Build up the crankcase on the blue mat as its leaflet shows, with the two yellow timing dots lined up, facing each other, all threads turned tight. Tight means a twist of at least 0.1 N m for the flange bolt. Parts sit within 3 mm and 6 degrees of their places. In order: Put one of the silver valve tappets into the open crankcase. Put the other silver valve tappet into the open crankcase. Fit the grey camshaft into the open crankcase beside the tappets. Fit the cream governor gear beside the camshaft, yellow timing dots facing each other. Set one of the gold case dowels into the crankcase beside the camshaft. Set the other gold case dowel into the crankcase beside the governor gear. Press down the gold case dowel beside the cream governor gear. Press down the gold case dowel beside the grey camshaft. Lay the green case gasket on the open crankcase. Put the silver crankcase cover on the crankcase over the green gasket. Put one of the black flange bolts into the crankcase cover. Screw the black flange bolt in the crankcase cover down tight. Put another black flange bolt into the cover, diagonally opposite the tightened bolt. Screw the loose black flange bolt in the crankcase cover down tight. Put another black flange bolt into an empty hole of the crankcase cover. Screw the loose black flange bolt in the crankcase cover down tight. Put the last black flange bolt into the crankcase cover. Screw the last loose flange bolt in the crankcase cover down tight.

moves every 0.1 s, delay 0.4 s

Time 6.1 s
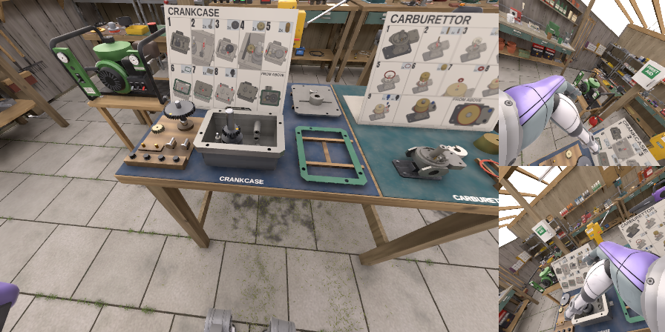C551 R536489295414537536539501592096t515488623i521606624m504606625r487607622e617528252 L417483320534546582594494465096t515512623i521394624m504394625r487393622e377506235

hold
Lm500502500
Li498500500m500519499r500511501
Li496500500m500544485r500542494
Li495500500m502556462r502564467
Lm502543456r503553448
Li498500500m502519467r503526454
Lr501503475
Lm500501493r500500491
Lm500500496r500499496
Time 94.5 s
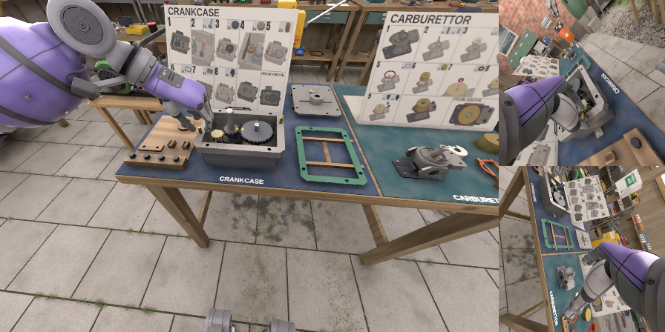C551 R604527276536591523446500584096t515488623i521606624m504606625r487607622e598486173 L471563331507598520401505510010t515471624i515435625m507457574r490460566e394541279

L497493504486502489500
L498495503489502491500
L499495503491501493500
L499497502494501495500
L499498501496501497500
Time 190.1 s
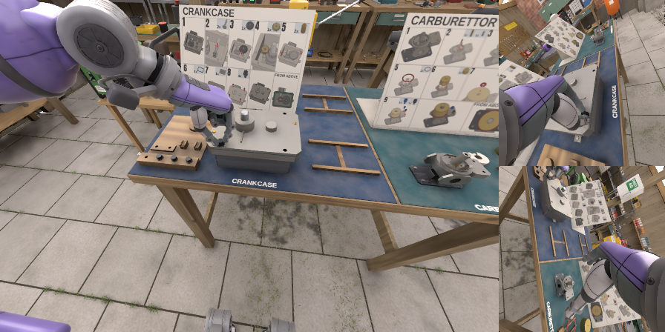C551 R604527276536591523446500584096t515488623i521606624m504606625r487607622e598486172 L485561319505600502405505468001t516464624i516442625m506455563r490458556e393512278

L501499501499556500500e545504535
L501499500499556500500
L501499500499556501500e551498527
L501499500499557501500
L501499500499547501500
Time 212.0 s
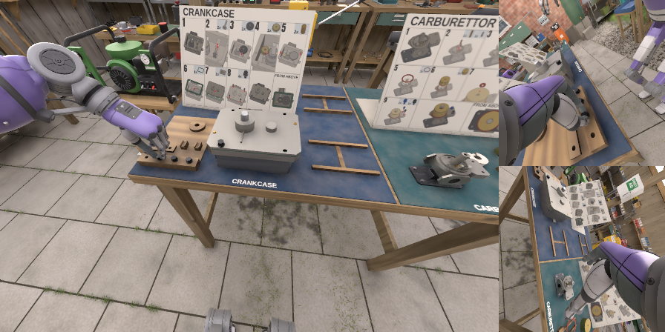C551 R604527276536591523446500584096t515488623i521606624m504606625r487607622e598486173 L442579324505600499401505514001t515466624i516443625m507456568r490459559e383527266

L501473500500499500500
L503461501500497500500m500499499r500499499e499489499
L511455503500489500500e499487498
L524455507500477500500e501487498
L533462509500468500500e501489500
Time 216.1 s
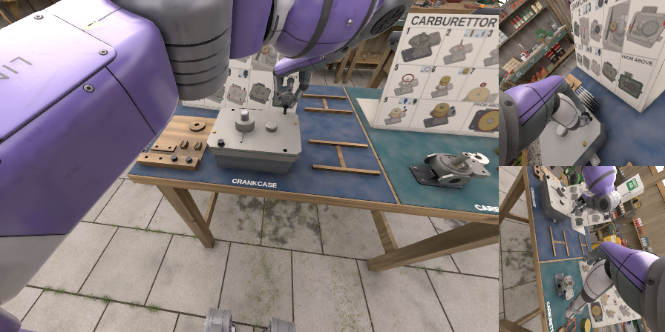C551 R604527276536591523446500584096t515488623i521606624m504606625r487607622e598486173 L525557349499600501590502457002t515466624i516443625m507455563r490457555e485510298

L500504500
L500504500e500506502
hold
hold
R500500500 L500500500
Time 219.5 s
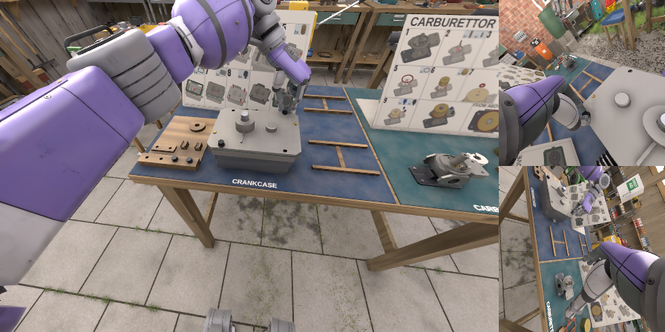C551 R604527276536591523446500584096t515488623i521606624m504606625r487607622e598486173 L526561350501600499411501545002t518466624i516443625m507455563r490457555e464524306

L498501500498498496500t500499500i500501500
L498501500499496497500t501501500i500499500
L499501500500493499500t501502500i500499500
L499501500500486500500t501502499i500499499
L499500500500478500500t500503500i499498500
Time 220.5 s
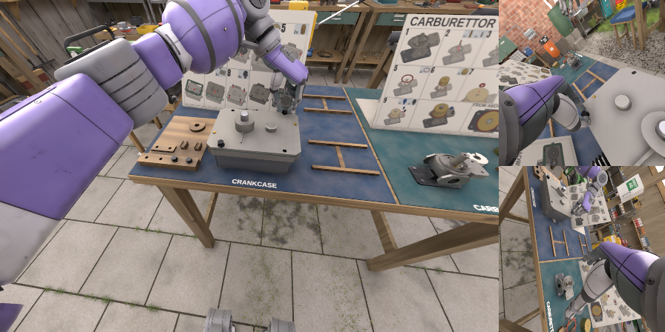C551 R604528276535591523446500584096t515488623i521606624m504606625r487607622e598486173 L526562350504600499405504530006t517469624i516440626m507455563r490457555e454528307

L501500499500453499500m500500505r500501505
L501500499500453499500m499501508r500501505
L501500499500450500500t499501500r500501505
L501500500500445500500m499500503r500501505
L501499501501442500500m500500502r500501504
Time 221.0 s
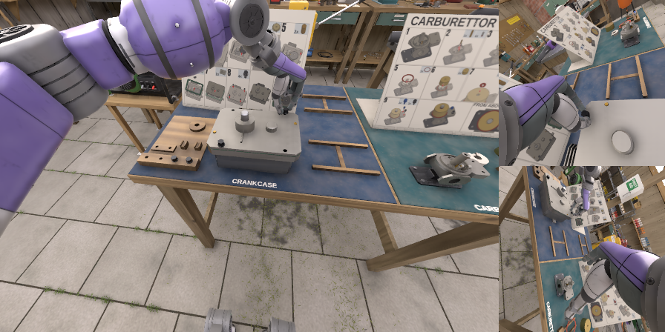C551 R604527276536591523446500584096t515488623i521606624m504606625r487607622e598486173 L525561350503600503414504449008t517469624i516438625m507455564r490457557e436522305

L501499500501441500500m500500502e556492501
L501499500500441501500
L501500500500442501500m500500502e563497492
L501502499500446501500
L500500499500450501500
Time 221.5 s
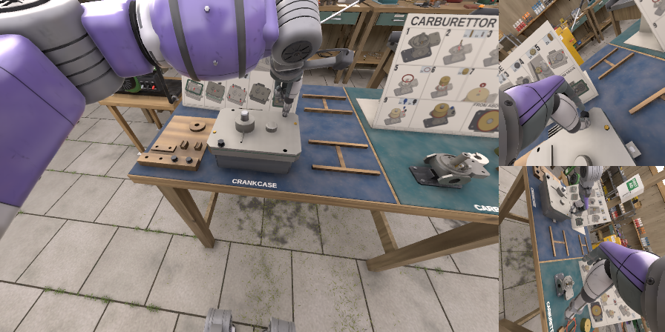C551 R604527276536591523446500584096t515488623i521606624m504606625r487607622e598486173 L526561349501600505481505402009t516470624i516436626m506456571r490459564e449516306

Re499500500 L500501498499459500500e550503482
L500500498500477500500
hold
L500500500500499500500
hold
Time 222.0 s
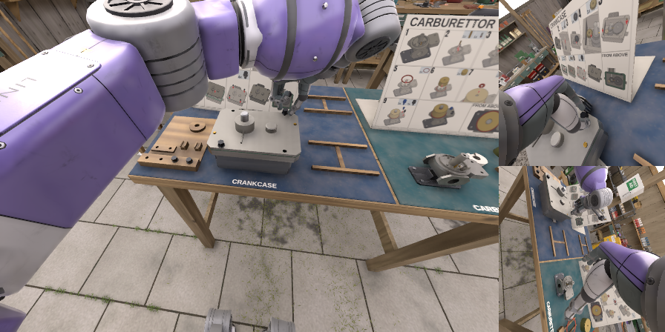C551 R604528276536591523446500584096t515488623i521606624m504606625r487607622e598486173 L525562350496600504579506439009t515470624i516436626m506456574r490460565e479517302

hold
Lt499498501i500504500
Lt499497501i500505500
L500500500500501500500t499496500i500506500
Lt500494500i500506500
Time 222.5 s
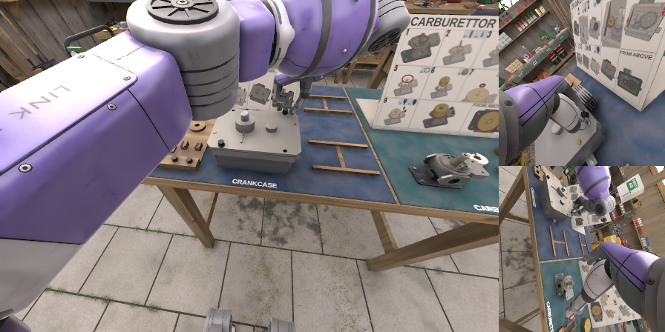C551 R604527276536591523446500584096t515488623i521606624m504606625r487607622e598485173 L526561349495600502590505457009t515470624i516436626m506456574r490460565e487516298

L500500500500501500500t500494500i500501500
L500500500500502500500t500499500i500503499
L500501500500503500500t501494498i502510497m500500499
L500501500500505500500t502488495i503516494m500500497r500500497
L500500500499511500500t502483493i504520492
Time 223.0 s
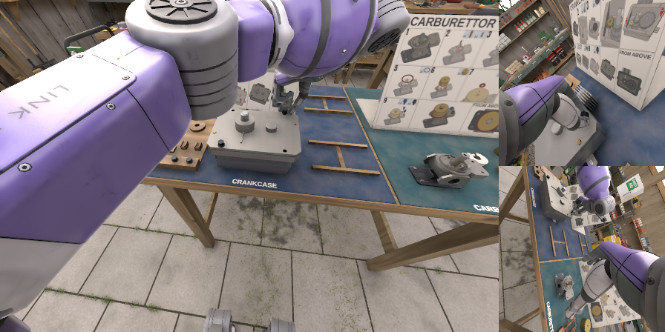C551 R604527276536591523446500584096t515488623i521606624m504606625r487607622e598485173 L526561349495600503590505457003t515467625i516441626m506456574r490460565e486516299

L501500500499519500500m500500497r500500497
L501500500500534500500i502518493m500500497r500500497e462488511
L500500501500548500500m500500497
L499500500500556500500t505484495m500500497r500500497
L499500500499558499500e437497507
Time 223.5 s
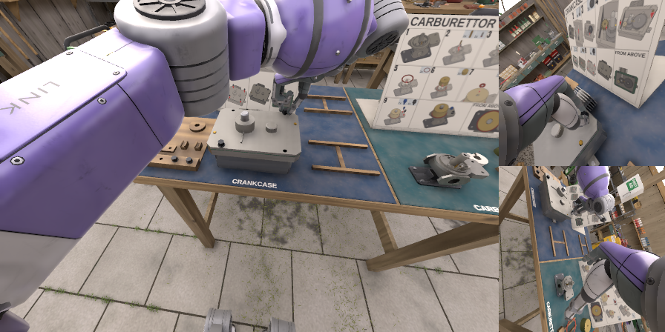C551 R604527276536591523446500584096t515488623i521606624m504606625r487607622e598485173 L525562349495600503585505448001t515465624i517443626m506456572r490459563e483516300

L500500500499558499500i503517493m500500497r500499497
L500500500499558500500
L500500500500555500500e456510497
L500500500500551499500m500500497r500499498
L500500500499547499500e479510498
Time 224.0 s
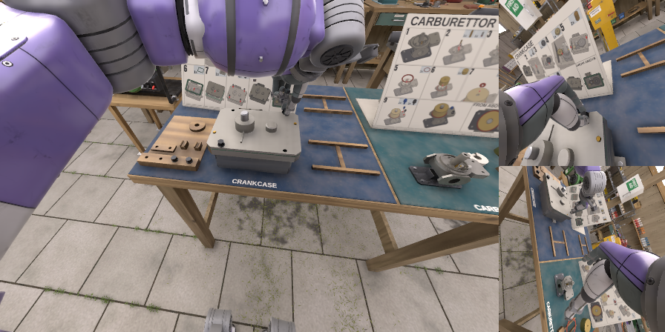C551 R604527276535591523446500584096t515488623i521606624m504606625r487607622e598485173 L526562350498600505528506404001t515465624i516443626m506456568r490459560e457511306

L500500501499545499500
L500500501500543499500
L500500501500544500500
L500500501500547500500e527524506
L500500501500545500500
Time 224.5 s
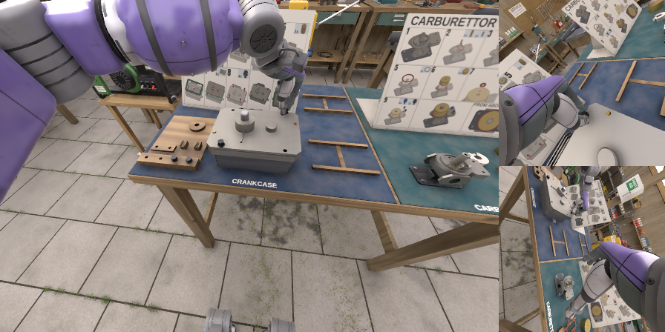C551 R604527276535591523446500584096t515488623i521606624m504606625r487607622e598485173 L526561349503600504427504431001t515465624i516443626m506456564r490458556e436516305

L500500500500539500500
L500500500500534500500
L500500501500532501500t499483494m500499499r500499500
L500500500500524501500
L500500500501511501500
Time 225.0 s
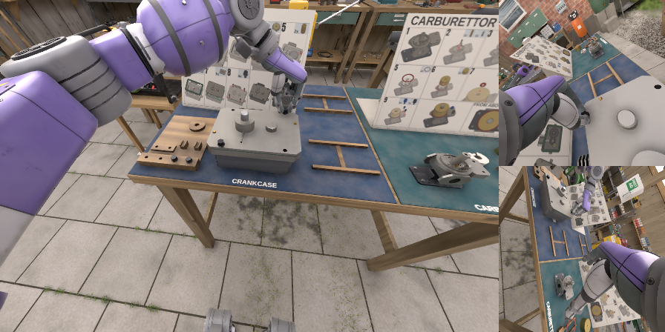C551 R604527276536591523446500584096t515488623i521606624m504606625r487607622e597485173 L526561350505600499400505505001t517466624i516443625m506456564r490458556e445527307

hold
hold
Lt499484494i503516494
L500500500500499501500t499492498i501508498
L500500500500498500500t501500500i500499500
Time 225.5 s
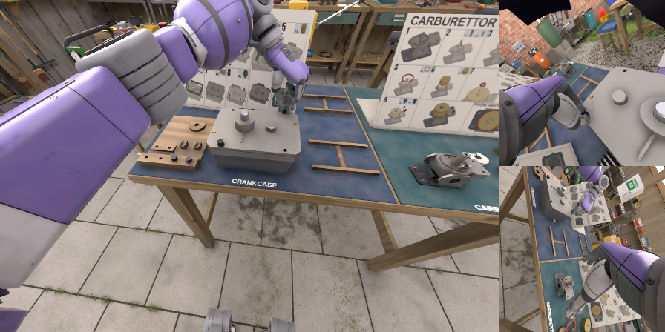C551 R604527276536591523446500584096t515488623i521606624m504606625r487607622e597485173 L526561349505600497413506550001t517466624i516443625m506455563r490457556e465525306

L500500500500496500500t500501500
L500500501500493500500t500501500i500498500
L500500501500486500500t500502500i500498500
L500500500500478500500t500503500i499497500
L499500499500466500500t499504500i499495500m500499503r500502504e451504500
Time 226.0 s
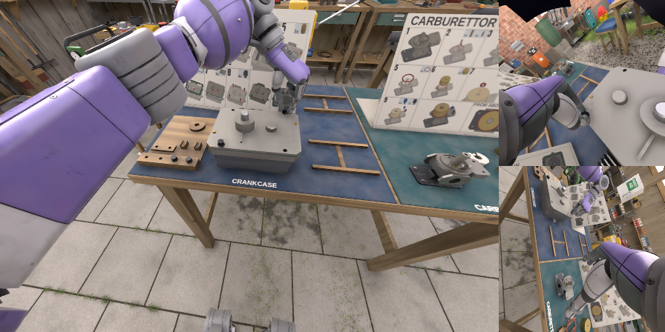C551 R604527276536591523446500584096t515488623i521606624m504606625r487607622e598485173 L526561349504600497413505549003t516466625i516442626m506455563r490457556e464525306

L499500500500455500500t499502500m500501506r500503506
L499499499500453500500m500503506r500503507
L500500499500455499500m500502506r500501506e471483495
L500500499501455499500m500499504r500500504
L500500499500455499500m500499504e495483498
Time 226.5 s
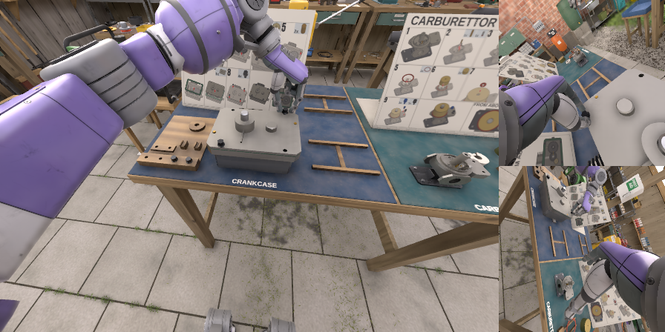C551 R604527276535591523446500584096t515488623i521606624m504606625r487607622e598485172 L526561350504600499403504524007t516469625i516439626m506455563r490457556e449527307

L501499499500456499500r500500501
L501500499500451500500r500500501
L501500500500446500500m500500502
L501500500500442500500
L501499501500442500500e554490501
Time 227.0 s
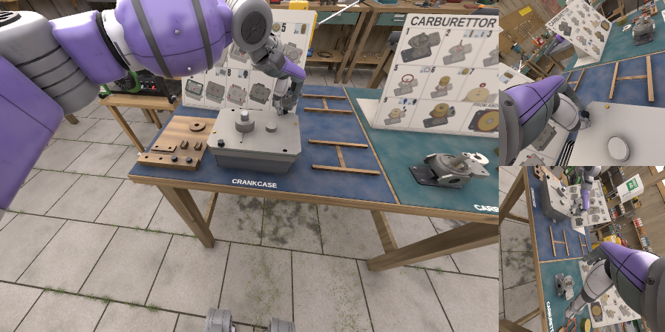C551 R604527276536591523446500584096t515488623i521606624m504606625r487607622e598485173 L525561350503600503421505438010t515471625i515435626m507456572r490460565e435520305

L501499501500441501500
L501500500500441501500
L501501498500443501500e563505490
L500501498500450501500
Re500501500 L500501498500456501500e554504481
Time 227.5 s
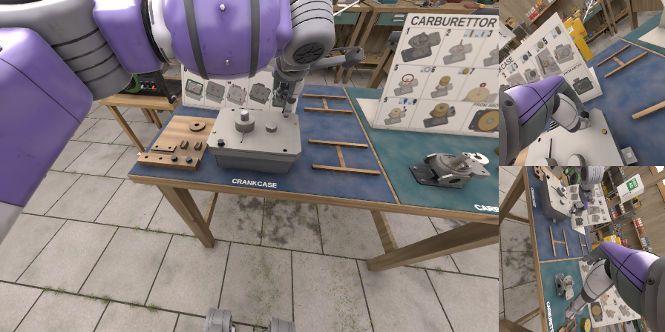C551 R604527276536591523446500584096t515488623i521606624m504606625r487607622e597485173 L526561350500600505506505400010t515471625i515435626m507456574r490460566e453514306

L500501498500471501500
L501499499500488500500
hold
hold
Lt500497500i501504500
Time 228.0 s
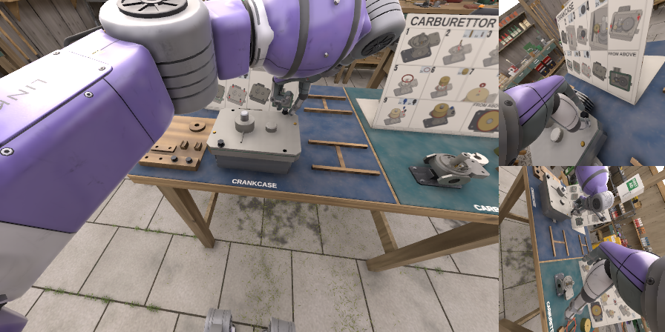C551 R604527276536591523446500584096t515488623i521606624m504606625r487607622e597485173 L525562349495600503585505448010t515471625i515435626m507456574r490460566e483516300

L499500501t500494500i501507500
Li501507500
L500500500500501500500t500494500i501507500
L500500500500502500500t499499499
L500500500500502500500t500493498i501509497m500500499r500500499
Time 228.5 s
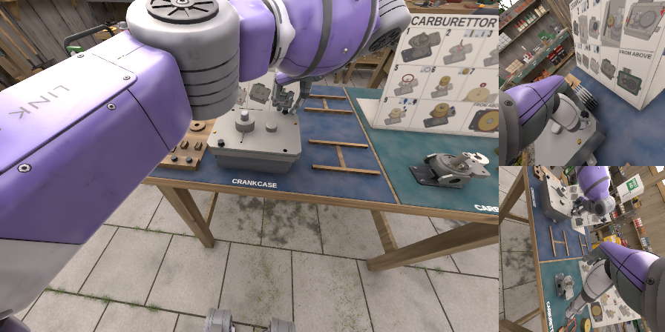C551 R604527276536591523446500584096t515488623i521606624m504606625r487607622e597485173 L526561349495600502590505457009t515470625i515436626m507456574r490460566e487516298

L500500500500502500500t501486495i502515494m500500497r500500497
L501500500500504500500t502481493i503518492
L501500499500511500500m500500497r500500497
L500500500500520500500t501482494i503519493m500500497r500500497
L499500501500535500500m500500497e459488512
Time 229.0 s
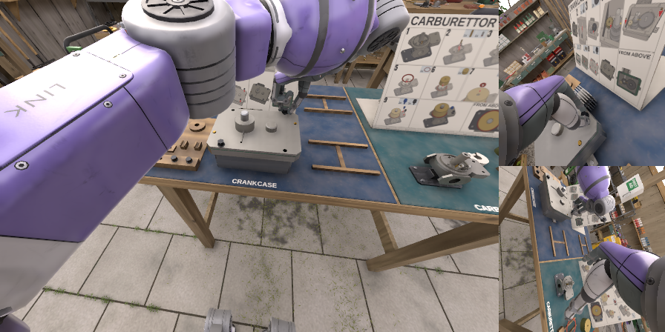C551 R604527276536591523446500584096t515488623i521606624m504606625r487607622e597485173 L525561349495600502589505455003t515467625i516442627m507456574r490460566e486516299

L499500500500548500500m500500497r500500497
L499500500499556500500
L499500500499558500500t502482494m500500497r500499497e439498507
L499500500499559500500
L499500500499560500500e443507499
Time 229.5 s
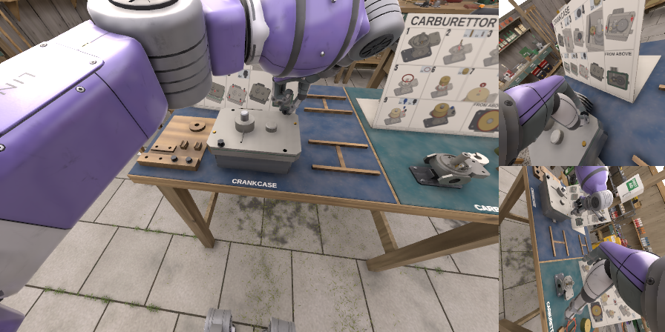C551 R604527276535591523446500584096t515488623i521606624m504606625r487607622e597485173 L525561350496600504572506430001t515465624i516443626m507456570r490460561e475514303

L499500500499556499500m500500497r500499498
L499500500499552499500e466510497
L499500501500549499500
L499500501500546499500
L499500502499544499500
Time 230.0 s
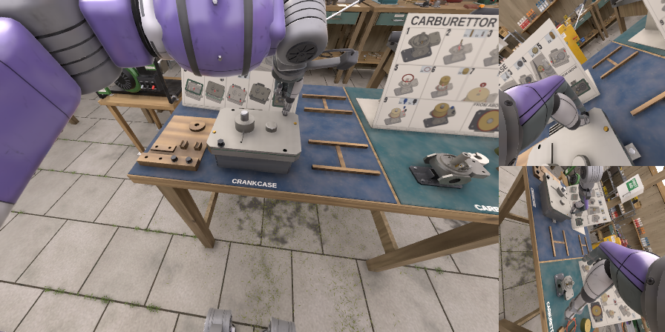C551 R604527276535591523446500584096t515488623i521606624m504606625r487607622e598485173 L525561349500600505475505403001t516465624i516443626m507456566r490459558e445513306

L500500502499544500500
L500500502500546500500
L500500501499545499500
L500500501499538499500
L500500501499533500500
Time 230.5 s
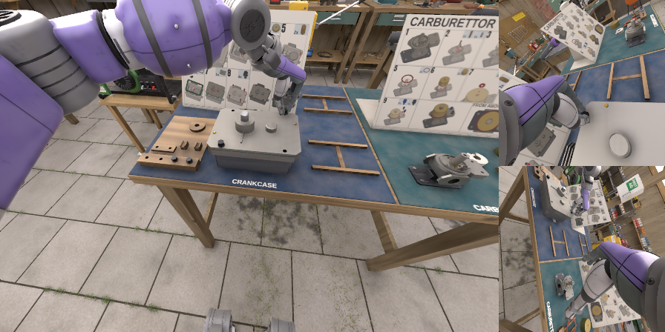C551 R604528276536591523446500584096t515488623i521606624m504606625r487607622e598485173 L525562349504600502409504458001t516465624i516443626m507456564r490458556e436521305

L500501501500532501500
L500500501500524500500t499483494i504520492m500499499r500499500
L500500500499513500500
hold
L500500500500500501500
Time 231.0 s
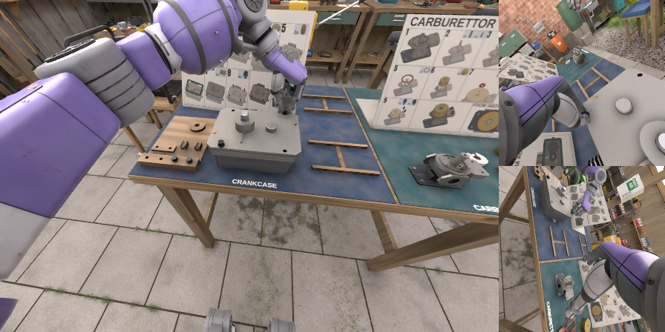C551 R604527276536591523446500584096t515488623i521606624m504606625r487607622e598485173 L526562350505600499405505530001t517465624i516443626m507456564r490458556e454527307

hold
Lt504483494
Lt502491498i498511496
L500500500500499500500t501500500i500499500
L500500500500497500500t500501500
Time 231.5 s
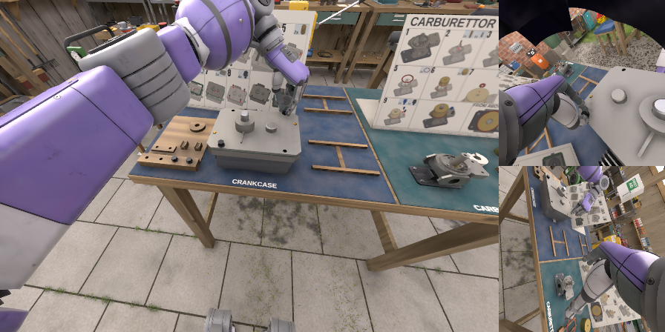C551 R604528276536591523446500584096t515488623i521606624m504606625r487607622e598485173 L526562350504600497414505551000t513464624i521443626m507455563r490457556e466525306

L499500501500495500500t500501500i501498500
L500499500500490500500t500502500i500498500
L500499500500483500500t500503500i500498500
L499500500500472500500t501506499i498493499m500501504r500501504
L499500500500460500500t501504500i496495499m500502507r500502506e448503499
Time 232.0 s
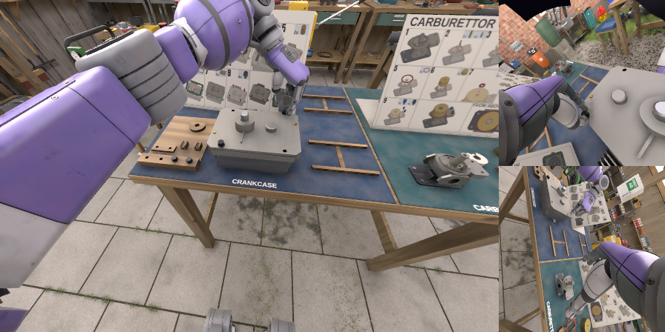C551 R604528276536591523446500584096t515488623i521606624m504606625r487607622e598485173 L526562350504600498413505549003t513466625i521442627m507455563r490457556e464525306

L499500499500454499500t502501500m500502507r500503507
L500500498500452499500m499500507r500501505
L501499499500453499500t501499500i498501500r500501504
L501500499500455499500i498501500m500500504
L500500499500455499500m500500502r500500502
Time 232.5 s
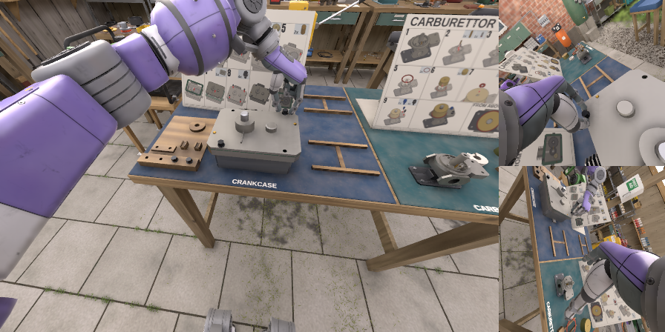C551 R604527276535591523446500584096t515488623i521606624m504606625r487607622e598485173 L525561350504600500400504509010t514471624i519436626m507456566r490458559e447527307

L501500499500453500500
L501499500500449500500
L501499500500444500500
L501500500500442500500e549488502
L501500500501442500500
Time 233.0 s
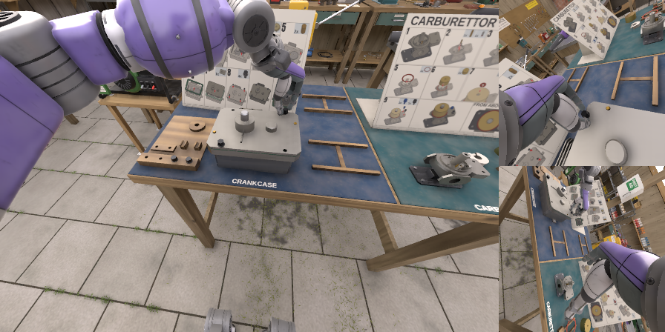C551 R604527276536591523446500584096t515488623i521606624m504606625r487607622e598485173 L525561349503600503426505433009t515470624i516436626m506457574r490460565e435520305

L501500500501441501500
L501500500500442501500e564504491
L501501499499447501500
L500502498499452501500
L500502498500462501500e547504483
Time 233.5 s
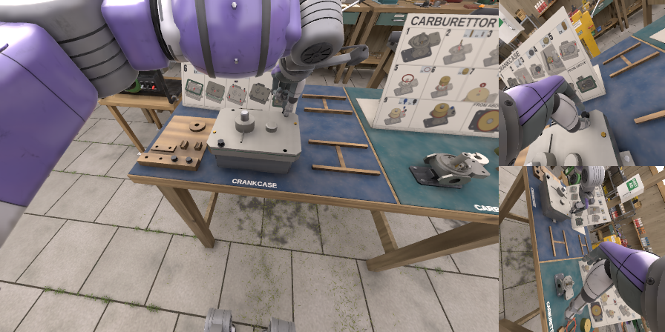C551 R604527276536591523446500584096t515488623i521606624m504606625r487607622e597485173 L525561350500600505517505402009t515470624i515436626m506457574r490460566e455514306

L500500498500480501500
hold
hold
hold
hold
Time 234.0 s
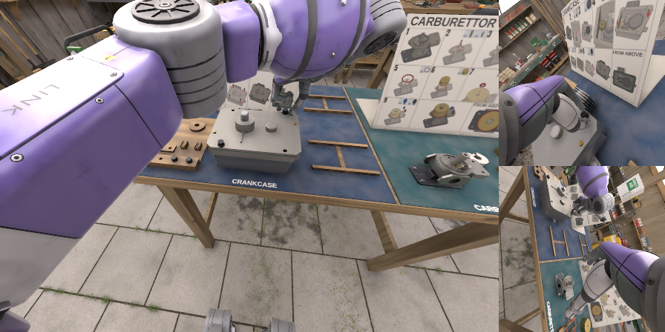C551 R604527276536591523446500584096t515488623i521606624m504606625r487607622e597485173 L525562349495600502588505452009t515470624i515436626m506457574r490460566e485517299

L501501501t500498500i500503500
Lt500495500i500506500
L501501500500501500500i500506500
Lt500495500i501507500
L500500500500502499500t501498499i501505498
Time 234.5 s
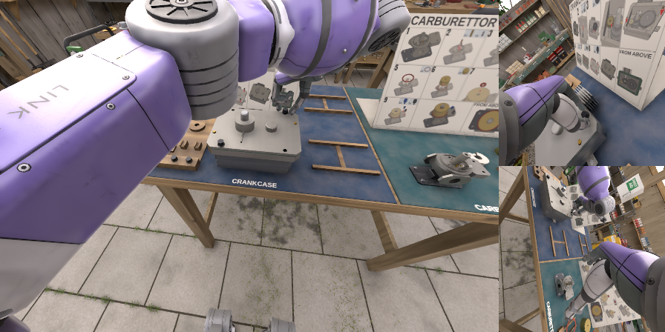C551 R604527276536591523446500584096t515488623i521606624m504606625r487607622e597485173 L525561349495600502590506457009t515470624i515436626m506457574r490460566e487516298

L500500500500502499500t501492497i502511496m500500498r500500498
L500500500500502500500t502485495i503517493m500500497r500500497
L500500500500504500500t502483494i503517493
L500500499500511500500m500500497r500500497
L500499500500520500500t501484494m500500497r500500497
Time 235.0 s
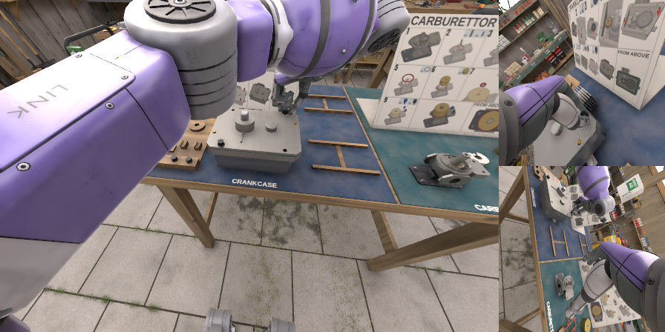C551 R604527276536591523446500584096t515488623i521606624m504606625r487607622e597485173 L526561349495600502589506455003t515467625i516440627m506456574r490460566e486516299

L500499500500536500500m500500497e461487512
L499500500500549500500m500500497r500500497
L498500500499556500500
L499499500499558500500i502516494m500500497r500499497e438499507
L499500500499557499500
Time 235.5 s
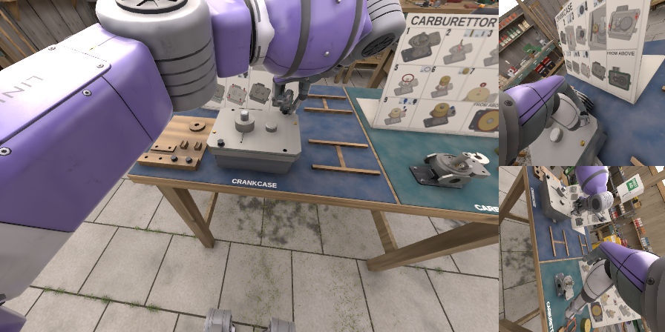C551 R604527276535591523446500584096t515488623i521606624m504606625r487607622e597485173 L526562349495600503580505440001t516465624i517442625m506456570r490460562e480515301

L499500501499557499500t501484495m500500497r500499498e446507499
L499500501500556499500
L499500501500553499500e465509497
L499500502500550499500m500499498r500499499
L499500502500547499500
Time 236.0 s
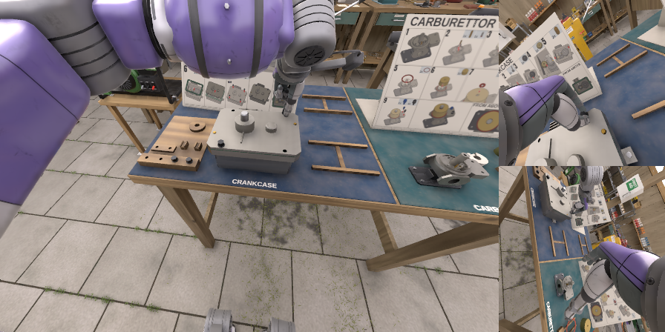C551 R604527276535591523446500584096t515488623i521606624m504606625r487607622e598485173 L526562349500600505485505401001t516465624i516443625m506456566r490459558e450513306

L499500502499545499500
L500499503499544500500
L500499503500545500500e530526506
L500500502500536499500t498485494r500499500
L500500501499517499500
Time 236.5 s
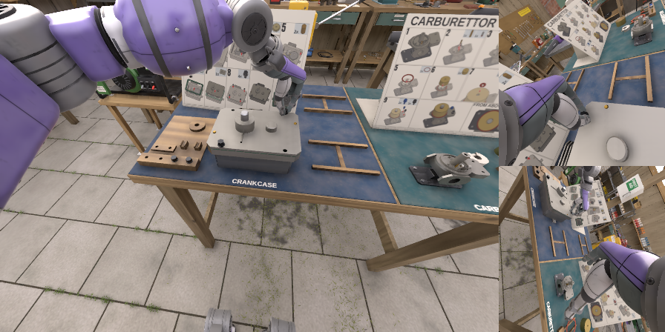C551 R604527276536591523446500584096t515488623i521606624m504606625r487607622e597485173 L526562349504600503412505453001t517465624i516442625m506455563r490458556e435519305

hold
Lt496485495
hold
Lt498493498i501508498
L500499501500499500500t501500500i500499500
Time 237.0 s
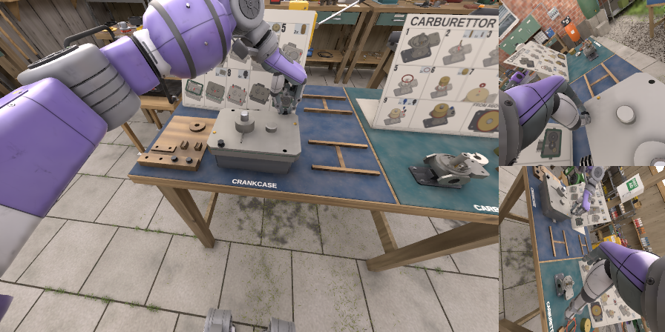C551 R604527276536591523446500584096t515488623i521606624m504606625r487607622e597485173 L526562349505600500400505506001t518465624i516443625m506455563r490457556e445529307

L500499501500496500500t501501500
L500499501499494500500t501501500i500498500
L500499501499489500500t500502500i500498500
L500500500500482500500t500503500i500497500
L500500500500472500500t500503499
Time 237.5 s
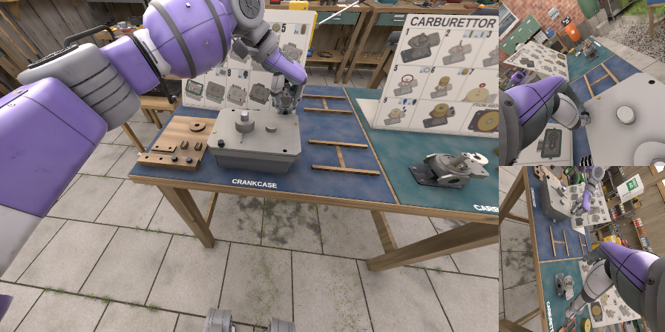C551 R604527276536591523446500584096t515488623i521606624m504606625r487607622e598485173 L526562350505600500400505505003t518467624i516442626m506455563r490457556e445529307

L500500499500462500500t499501500i499497500m500500502r500501501
L500500499500456500500t498500500r500502505
L500500499500454500500m500501507r500501505
L501500500500452500500t498500500m500501504r500501505
L501500500500447500500m500501507r500501505
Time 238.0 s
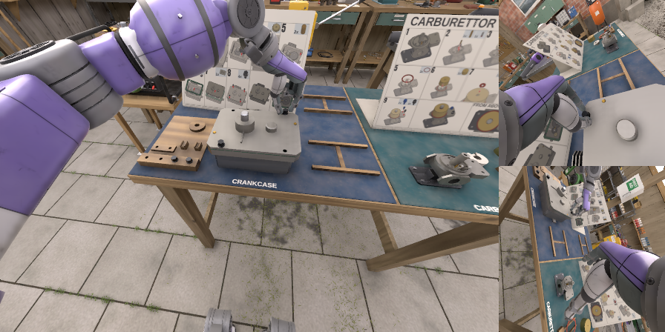C551 R604527276536591523446500584096t515488623i521606624m504606625r487607622e598485173 L526562350504600501405505471008t518470624i516438626m506455563r490457556e439527306

L501500500501444500500m500500505r500501504
L501499500501442500500t499501500m500500505r500501503e548489503
L501500500500442500500r500501502
L501500500500443500500m500500502
L501501499500443501500e561496491
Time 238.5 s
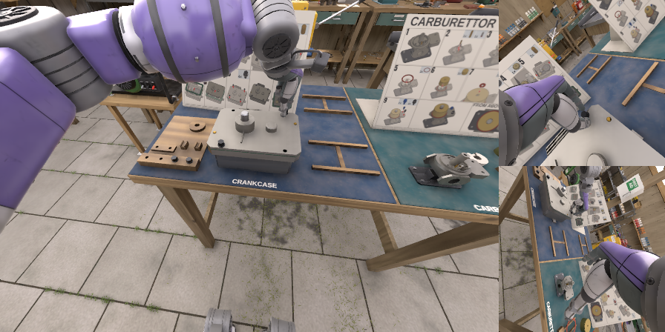C551 R604527276536591523446500584096t515488623i521606624m504606625r487607622e598485173 L525562350501600504463504407008t516470624i515436626m506457570r490459563e440519306

L500501499500446501500
L501500499500449501500e558502482
L500502498499460501500e550501482
L500501498500479501500
L500499499500494500500
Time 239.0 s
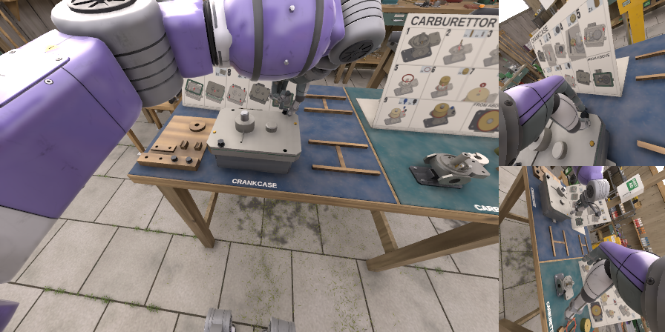C551 R604527276536591523446500584096t515488623i521606624m504606625r487607622e597485173 L526561350497600505561505421009t515471624i515436626m507457574r490460566e467516305

L500500500
hold
hold
hold
Lt500499501i500503500
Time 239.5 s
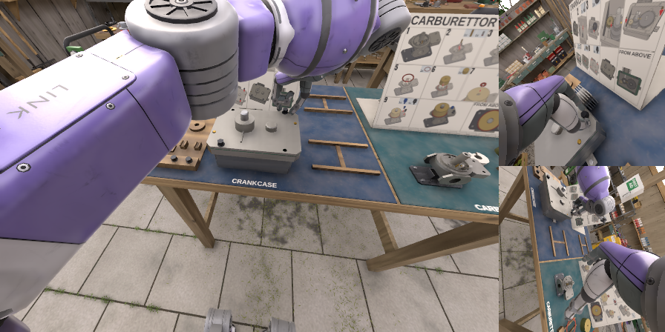C551 R604527276536591523446500584096t515488623i521606624m504606625r487607622e597485173 L526561349495600502590505457009t515471624i515436626m507457574r490460566e487516299

Lt500496500i501506500
L500500500500501500500t500495500
Lt500494500i500505500
L500500500500502500500t500495500i500501499
L500500500500502500500t500496499i501507498
L500501500500502500500t501490496i502513495m500500497r500499498
L500500500500504500500t501485494i503519493r500500497
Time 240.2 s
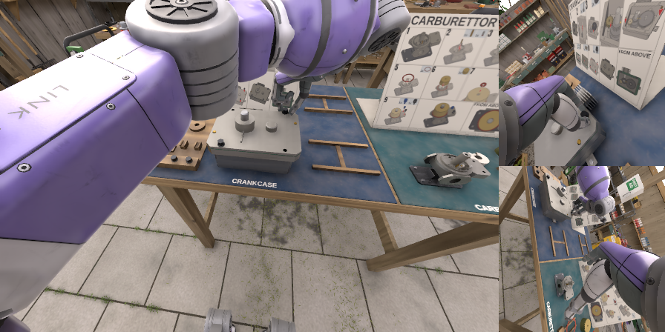C551 R604527276536591523446500584096t515488623i521606624m504606625r487607622e597485173 L526561349495600502590505456005t515468624i516440626m506457574r490460566e486516299

L500500500500511500500t501484494i503519493m500500497
L500500500500520500500m500500497r500500497
L500500500500535500500t501487496i503515495m500500497r500500497e461489512
L499500500499550500500t500487496m500500497
L498500499499558500500t500486495i502515494m500500497r500500497
